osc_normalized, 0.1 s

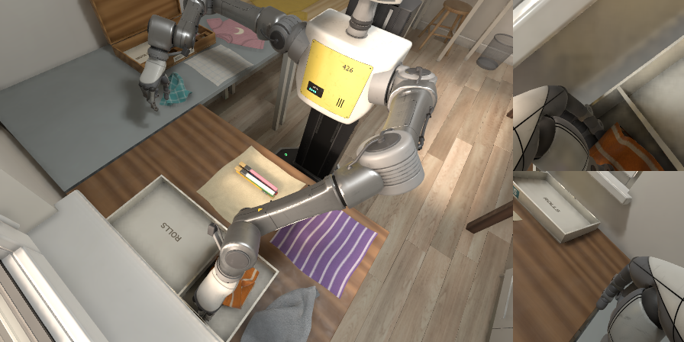R 520 -451 124, 0 0 -100, 96 26 0, 31, tips 13 18 134, 16 84 135, 7 47 80, -11 43 71. L 840 131 32, -11 0 -99, -99 -2 11, 26, tips 15 -30 134, 25 -72 135, 6 -72 135, -11 -72 131. Base. Camera 881 251 774, -46 -32 -83, -64 77 6

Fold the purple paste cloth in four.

[0.000, 0.000, 0.000, 0.000, 0.000, 0.000, 0.41, 0.000, 0.000, 0.000, 0.000, 0.000, 0.000, 0.000, 0.000, 0.000, 0.000, 0.000, 0.000, 0.015, 0.001, 0.008, -0.001, -0.038, 0.000, 0.48, 0.000, 0.000, 0.000, 0.000, 0.000, 0.000, 0.000, 0.000, 0.000, 0.000, 0.000, 0.000, 0.000, 0.000, 0.000]
